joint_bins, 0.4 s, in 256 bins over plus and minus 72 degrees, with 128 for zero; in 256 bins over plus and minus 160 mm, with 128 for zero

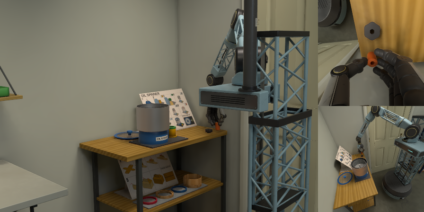R joints 56 61 20 88 -37 38 -4, 593 -510 57, -4 -5 -100, 98 -21 -3, 23, tips 0 -20 175, 30 17 176, 0 26 179, -30 18 177. Torso joints 639. Camera -914 1640 569, 68 -72 -15, -73 -68 -2

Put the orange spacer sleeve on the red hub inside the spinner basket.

126 119 130 135 130 130 132 15 128 128 128 128 128 128 128 128 128 128 127 128 129
